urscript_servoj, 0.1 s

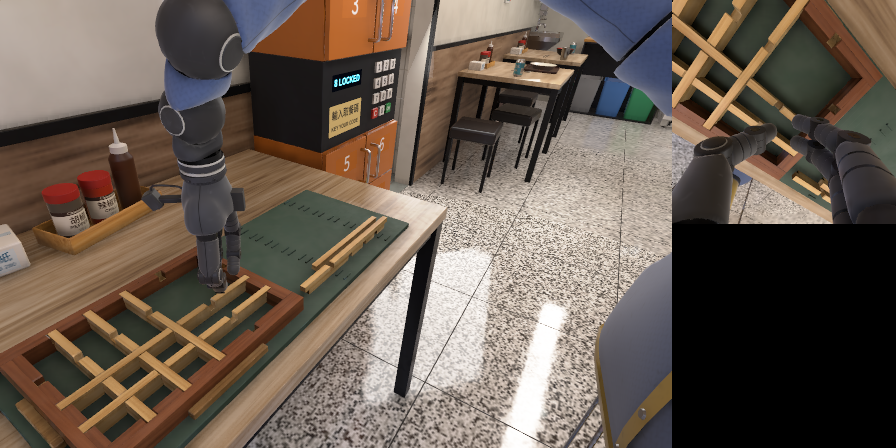R joints 123 14 -127 109 -58 19 -118, 710 -25 96, 3 -8 -100, 48 -87 8, 18, tips 0 -21 177, 15 20 178, -15 20 178. Torso joints 547. Base. Camera 344 367 489, 34 -79 -50, -91 -42 4
servoj([2.1455, 0.2422, -2.2237, 1.9096, -1.0139, 0.3351, -2.0669])
rq_move(225)
set_thumb([0.000, -0.021, 0.177])
set_index([0.015, 0.020, 0.178])
set_middle([-0.015, 0.020, 0.178])
set_torso([0.547])
set_base([0.000, 0.000, 0.0000])

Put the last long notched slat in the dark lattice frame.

servoj([2.1784, 0.3243, -2.2455, 2.0330, -0.9914, 0.2753, -2.3826])
rq_move(224)
set_index([0.015, 0.019, 0.178])
set_base([0.000, 0.000, -0.0004])
